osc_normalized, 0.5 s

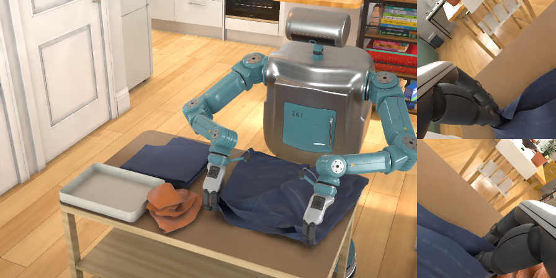R 663 -155 836, 2 0 -100, 100 0 2, 0, tips 14 40 125, 21 51 126, 4 51 125. L 682 164 832, 1 0 -100, -100 0 -1, 0, tips 15 -44 126, 22 -58 126, 4 -54 126. Base. Camera 1934 425 1829, -80 -38 -47, -43 90 0

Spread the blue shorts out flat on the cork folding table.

[0.036, 0.012, -0.033, -0.006, 0.015, 0.000, 1.00, 0.000, 0.000, 0.000, 0.000, 0.000, 0.000, 0.000, 0.000, 0.000, 0.074, 0.005, -0.042, -0.006, 0.019, 0.000, 1.00, 0.000, 0.000, 0.000, 0.000, 0.000, 0.000, 0.000, 0.000, 0.000, 0.000, 0.000, 0.000]
